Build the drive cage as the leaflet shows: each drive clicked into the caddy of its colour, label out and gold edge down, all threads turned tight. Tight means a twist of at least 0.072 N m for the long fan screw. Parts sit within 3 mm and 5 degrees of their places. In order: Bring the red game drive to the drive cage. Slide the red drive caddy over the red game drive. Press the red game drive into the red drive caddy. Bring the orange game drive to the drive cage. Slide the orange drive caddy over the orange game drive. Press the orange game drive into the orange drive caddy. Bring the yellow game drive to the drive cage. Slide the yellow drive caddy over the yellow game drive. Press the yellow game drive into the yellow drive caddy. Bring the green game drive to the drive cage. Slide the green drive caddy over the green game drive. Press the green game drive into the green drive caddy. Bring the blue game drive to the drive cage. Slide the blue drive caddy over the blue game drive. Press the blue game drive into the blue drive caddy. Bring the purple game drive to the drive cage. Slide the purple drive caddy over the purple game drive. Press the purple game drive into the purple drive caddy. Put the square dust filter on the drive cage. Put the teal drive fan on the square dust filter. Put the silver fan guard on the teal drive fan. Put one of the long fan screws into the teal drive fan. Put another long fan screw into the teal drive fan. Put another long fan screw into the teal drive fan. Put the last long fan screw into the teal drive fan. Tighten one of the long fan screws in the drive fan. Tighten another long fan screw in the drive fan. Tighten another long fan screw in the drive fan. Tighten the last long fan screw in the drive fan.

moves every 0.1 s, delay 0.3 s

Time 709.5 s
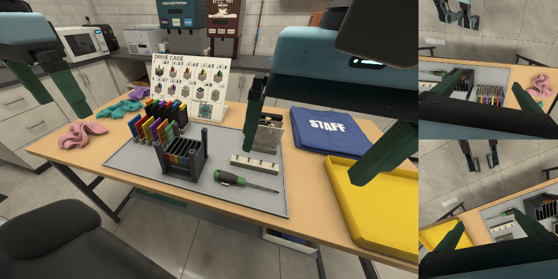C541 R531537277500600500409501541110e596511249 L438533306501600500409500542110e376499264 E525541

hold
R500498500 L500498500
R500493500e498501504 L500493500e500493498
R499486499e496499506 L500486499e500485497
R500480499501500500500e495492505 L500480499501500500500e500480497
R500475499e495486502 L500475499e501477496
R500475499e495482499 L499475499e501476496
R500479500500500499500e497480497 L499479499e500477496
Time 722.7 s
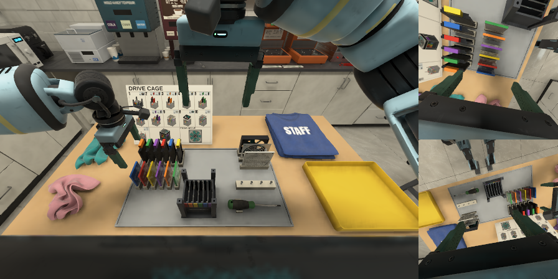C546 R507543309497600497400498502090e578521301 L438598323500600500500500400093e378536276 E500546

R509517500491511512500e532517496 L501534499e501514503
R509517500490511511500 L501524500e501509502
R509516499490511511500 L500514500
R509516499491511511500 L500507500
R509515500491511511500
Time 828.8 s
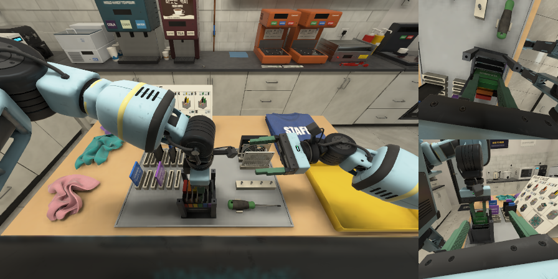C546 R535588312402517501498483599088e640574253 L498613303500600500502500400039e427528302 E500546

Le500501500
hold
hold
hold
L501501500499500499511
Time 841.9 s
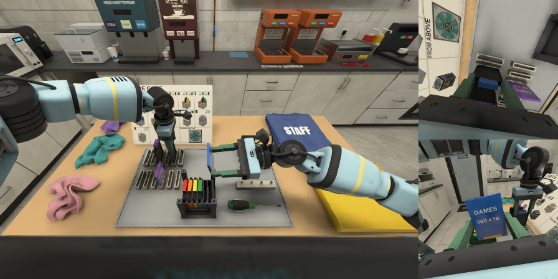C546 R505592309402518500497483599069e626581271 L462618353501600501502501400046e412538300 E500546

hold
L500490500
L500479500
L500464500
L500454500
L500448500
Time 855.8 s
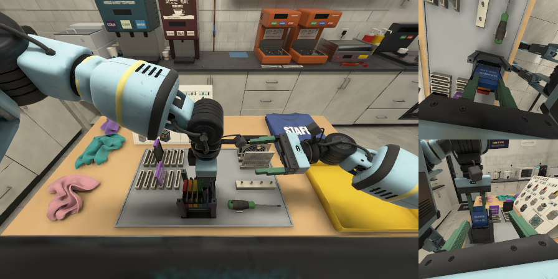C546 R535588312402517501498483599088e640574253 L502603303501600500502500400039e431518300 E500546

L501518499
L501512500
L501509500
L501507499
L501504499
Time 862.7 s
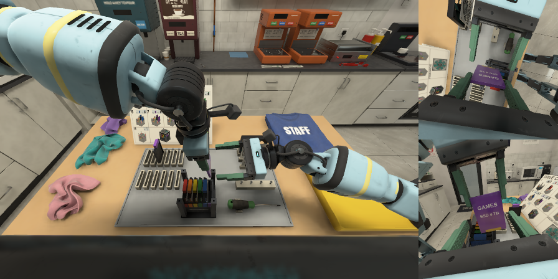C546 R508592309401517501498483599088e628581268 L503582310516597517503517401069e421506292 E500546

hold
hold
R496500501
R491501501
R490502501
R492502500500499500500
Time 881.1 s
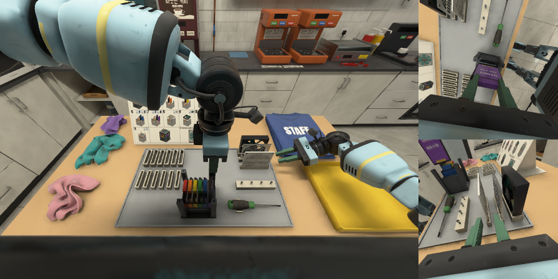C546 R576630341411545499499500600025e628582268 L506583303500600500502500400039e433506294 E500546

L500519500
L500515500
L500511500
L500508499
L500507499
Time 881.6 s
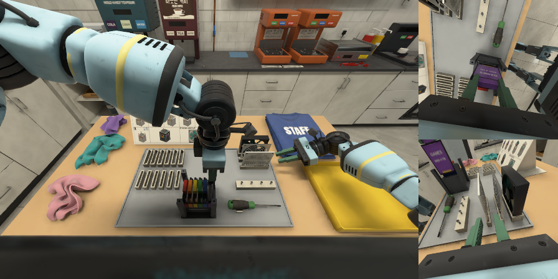C546 R576630340411545499499500600025e628582268 L506593303500600500501500400039e435511297 E500546

hold
L500501500
hold
hold
L500506500
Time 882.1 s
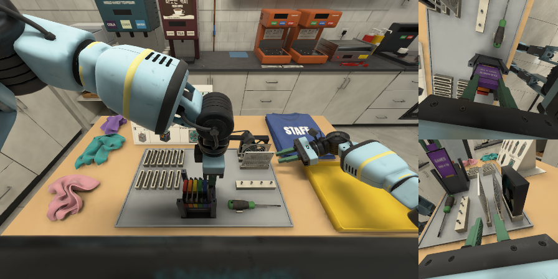C546 R576630340411545499499500600025e628582268 L506597303500600500501500400039e435512298 E500546

L500514500
L500522499e506508504
L500526499e507510504
L500526499
L500522500
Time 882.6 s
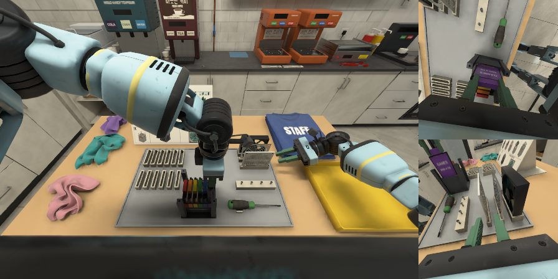C546 R576630340411545499499500600025e628582267 L506603303500600500502500400039e437515299 E500546

L500518500
L500512499
L500509499
L500507499
hold
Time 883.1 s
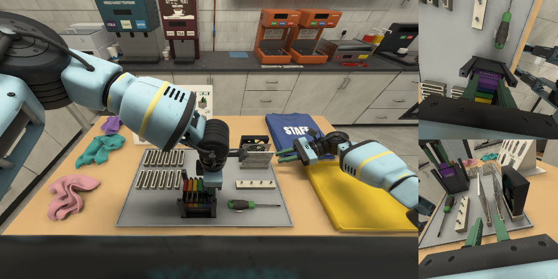C546 R576630341411545499499500600025e628582268 L506615304500600500502500400039e440521301 E500546

hold
L501501500499500500511
hold
hold
L500500500
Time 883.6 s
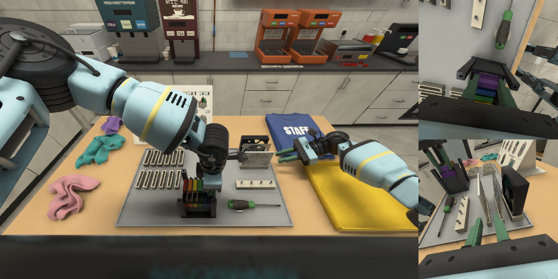C546 R576630341411545499499500600025e628582268 L506617304500600500502500400047e440522302 E500546

L499498500
L499490500
L499480500
L493472500
L482470500
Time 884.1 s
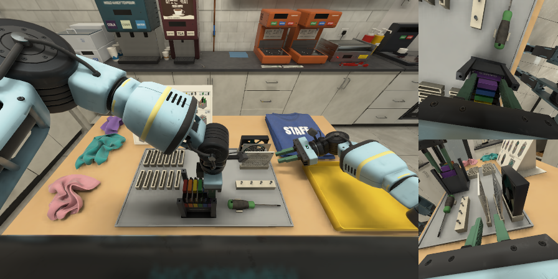C546 R576630341411545499499500600025e628582268 L506615304500600500502500400050e439521302 E500546

L466481500500500499500e464484490
L452494500500500499540
L447500500500500499540
L450503500500500500535
L463514499
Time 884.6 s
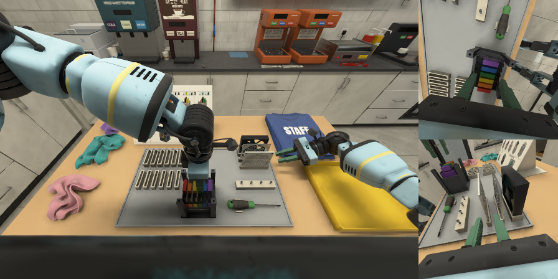C546 R576630340411545499499500600025e628582268 L492604303501600500501500400058e423514296 E500546

L478522499
L491522500499500500500e496511503
L498517500e502506504
L500509500
hold
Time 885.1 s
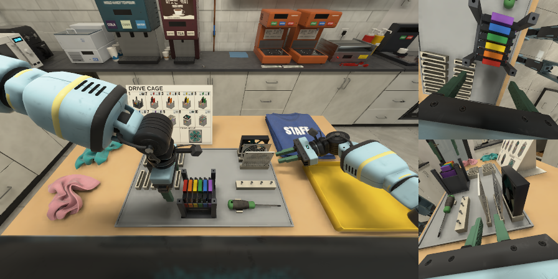C546 R576630340411545499499500600025e628582268 L475611303502600500501500400093e408518293 E500546

hold
hold
hold
R496504498 L503500501501500500500
R491507495 L506500502
R487510496 L506500501
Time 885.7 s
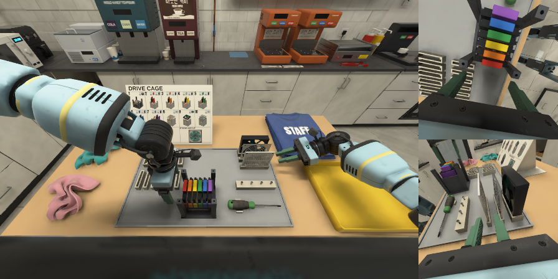C546 R576629340411545499499500600025e628582267 L474614303502600500502500400093e409519293 E500546

R485510498 L504500500
R486508499 L502500500
R490505499
R495503500 L501500500
hold
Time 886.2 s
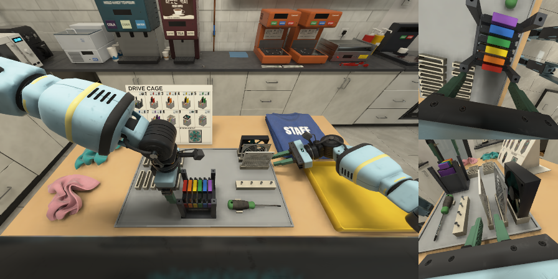C546 R570634339411545499499500600025e627584267 L477614303502600501502500400093e411519294 E500546

R500500500
R500500500500500499475
hold
hold
hold
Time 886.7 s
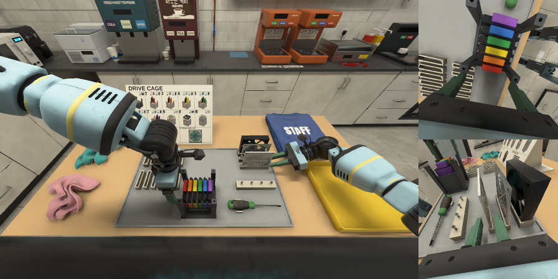C546 R568635339411545499499500600025e627585267 L477614303501600501502500400093e411519294 E500546

hold
hold
R501490500
R500478500e508487498
R499465499499500501500
R498457497497500501500
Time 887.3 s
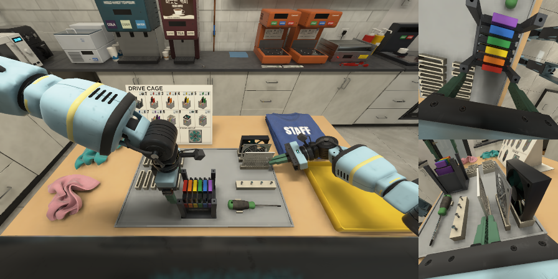C546 R568634338411546499499500600003e628584267 L477614303501600500502500400093e411519294 E500546

R494462493493500500500
R489471490489500500500
R484481487485500501500
R481487484483499501500
R480490483482499500500
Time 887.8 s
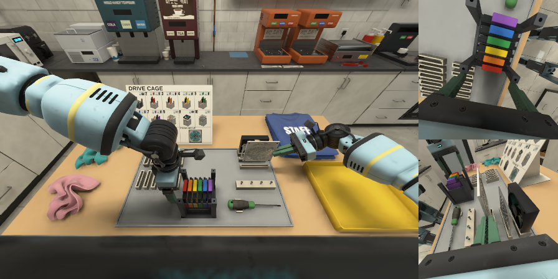C546 R566616337411546496500507600003e633575266 L477614304501600500502500400093e411519295 E500546

R480490483481500500500
R480489483481500501500
R480489484481500501500
R480490484481500500500
R480490483482499500500
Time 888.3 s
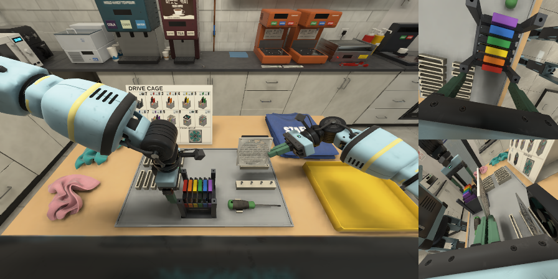C546 R556609328411542481500540591003e632574268 L477614303501600500502500400093e411519295 E500546

R481489484482499500500
R481488484481500501500e497498505
R480489484481500501500
R479490484482500500500
R478494484482500500500
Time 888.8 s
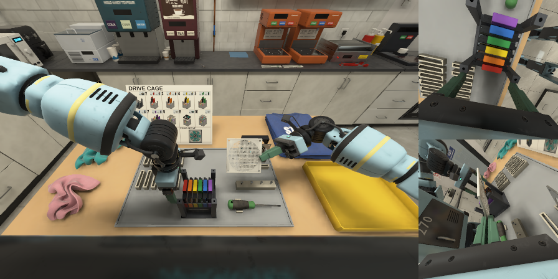C546 R545602319412533467500570571003e630574270 L477614303501600500502500400093e411519295 E500546

R476499484481500500500
R472505484481500500500
R470509485482500501500
R468514485481500501500
R467516485481500500500
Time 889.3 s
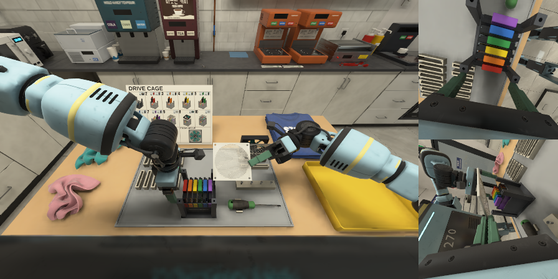C546 R532599310412520458500591542003e626577273 L477614304501600501502500400093e411519295 E500546

R468517486483500500500
R472515488485500500500e484514506
R480511492489500500500
R488506495494500500500
R495503497
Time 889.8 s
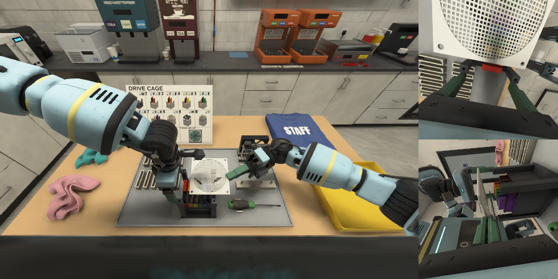C546 R514607301412504453500600508003e617587277 L477614304501600501502500400093e411519295 E500546

hold
R500500500500501500500
hold
R501500500500500500500
hold
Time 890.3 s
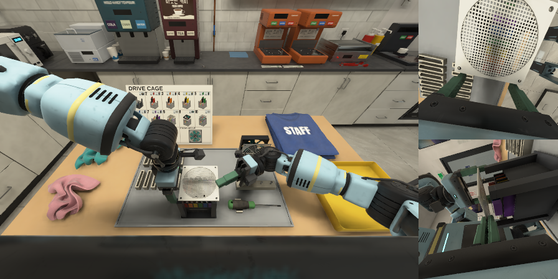C546 R509609299412500453500600500003e615588277 L477614303501600501502501400093e411519295 E500546

R500500501
hold
hold
hold
R500503499
R498506499500499500500
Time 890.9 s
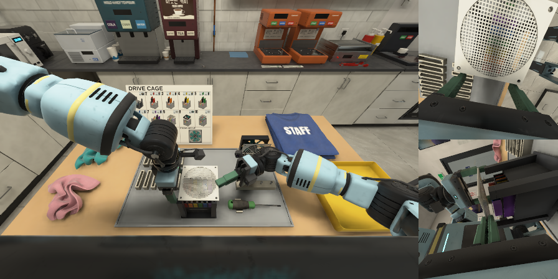C546 R509609299412500453500600500003e615588277 L477614303501600501502501400093e411519295 E500546

R497507499
R498505500
R498504500
R498503500
hold
hold
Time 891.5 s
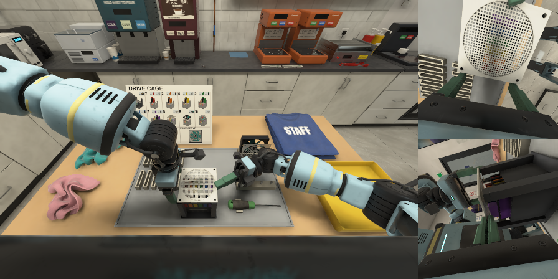C546 R508612299412500453500600500003e613590278 L477614303501600501502501400093e411519295 E500546

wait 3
R500499499
hold
hold
R501501500
hold
hold
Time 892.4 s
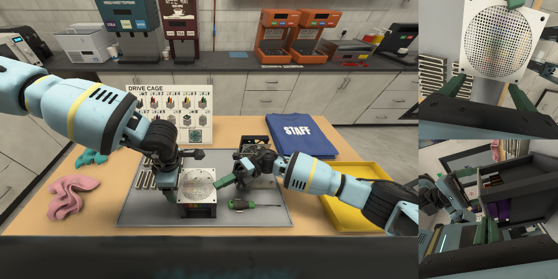C546 R508612299412500453500600500003e613590278 L477614303501600501502501400093e411519295 E500546

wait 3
R500500500500500500512
hold
hold
R500500500
R505500500
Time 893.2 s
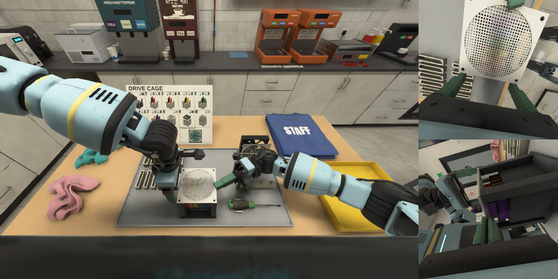C546 R508613299412500453500600500015e613590277 L477614303501600501502501400093e411519295 E500546

R514500500
R525500502503499499500
R534499505509499499500
R540499508514498498500
R542499509517498498500
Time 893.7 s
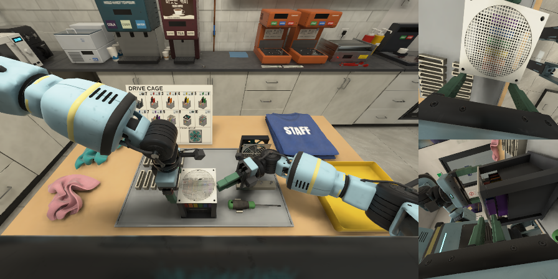C546 R514613299412501452501600502015e616589276 L477614303501600501502501400093e411519295 E500546

R541499510518498498523
R541499510518497498500
R541499510517497498500e516482493
R541499510517498497500
R540500510518498497500
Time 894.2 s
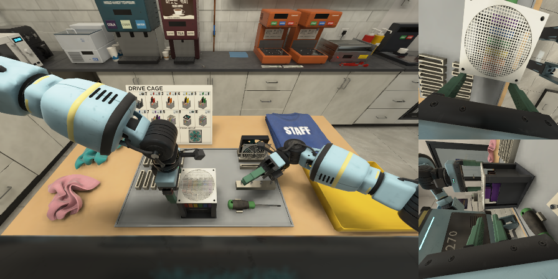C546 R538612305415521453503593536038e627580271 L477614303501600501502501400093e411519295 E500546

R540499511518497498500
R541499511517497498500
R541499511518498498500
R540499511518498498500
R539499512517498497500
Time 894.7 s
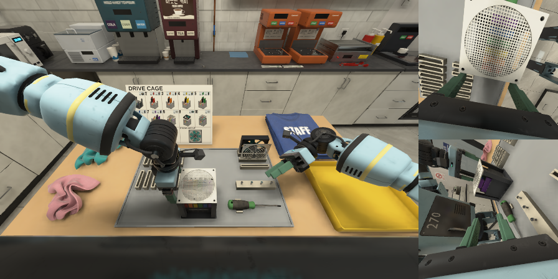C546 R559612310417538458505578562038e634572265 L477614303501600501502501400093e411519294 E500546

R535501515517498497500
R529504520517498498500
R522508524517498498500
R514511530517498497500
R505514535516498497500e488503519
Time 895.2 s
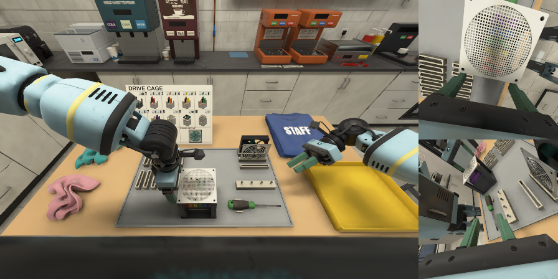C546 R579612319421553471504553585038e638568261 L477614303501600501502501400093e411519295 E500546

R498517540516498498500
R492520544516498498500
R488522546515499498500
R487521546515499498500
R488520542514499497500
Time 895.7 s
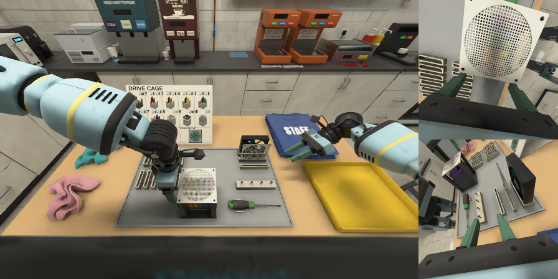C546 R581621339424563486501524597038e630571272 L477614303501600501502501400093e411519295 E500546

R490515534511499498500
R493510522508500499500
R496506512
hold
R500500501501500500500
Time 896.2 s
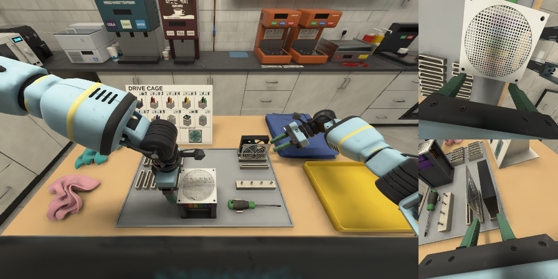C546 R575630358425567498499501600038e615575284 L477614303502600501502501400093e411519294 E500546

hold
hold
hold
R496504500
R492508501
R489511501
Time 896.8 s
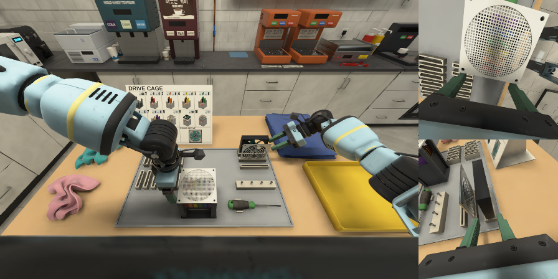C546 R575630360426567500499500600038e614576285 L477614303501600501502501400093e411519294 E500546

R488512501
R490511501
R493507501
R497503501500500499500
hold
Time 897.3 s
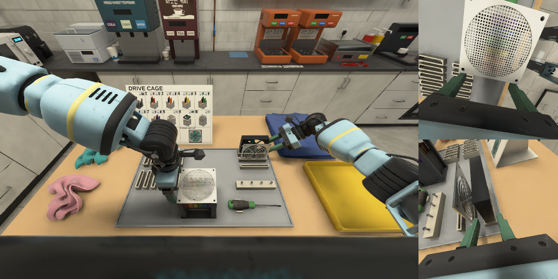C546 R569636360425567500499500600038e611578286 L477614303501600501502501400093e411519294 E500546

hold
R501501500500500500478
hold
R500500500
hold
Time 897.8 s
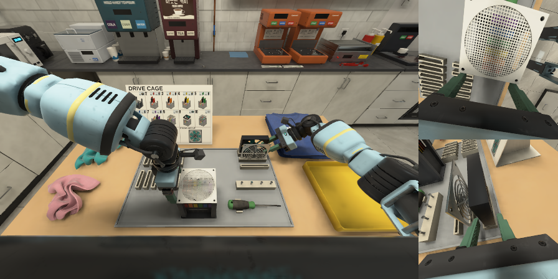C546 R568637360426567500499500600038e610579287 L477614303501600501502501400093e411519294 E500546

hold
hold
R500490500
R500477500
R500461500500500501500
R500450499
